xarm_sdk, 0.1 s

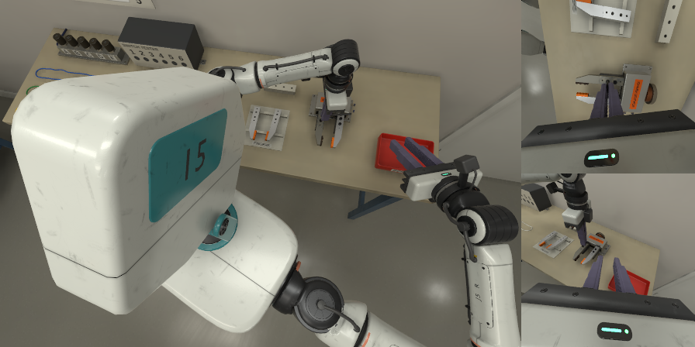R 471 -256 244, 61 55 -57, 67 -74 0, 26. L 535 -39 96, 0 0 -100, 83 56 0, 4. Base. Camera 95 -133 846, 21 21 -95, 54 -84 -7
right.set_servo_cartesian([470.7, -256.4, 243.6, -179.8, -54.9, 41.8])
right.set_gripper_position(170)
left.set_servo_cartesian([535.4, -38.5, 96.0, 179.9, 0.1, 123.9])
left.set_gripper_position(29)
base.move(0.0, 0.0, 0.0)

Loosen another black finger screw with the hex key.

right.set_servo_cartesian([470.8, -256.7, 243.2, -179.7, -54.9, 41.8])
left.set_servo_cartesian([538.0, -35.4, 95.0, 179.9, 0.1, 150.9])
left.set_gripper_position(0)
